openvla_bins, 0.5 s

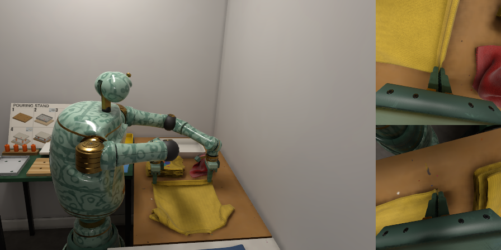R -178 301 1597, -7 92 38, -16 -39 91, 4. L 118 301 1646, -8 94 32, -14 -33 93, 3. Base. Camera 878, 7 -94 -34

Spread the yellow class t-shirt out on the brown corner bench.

126 139 139 128 128 128 2 126 139 139 128 128 128 3 128 128 128
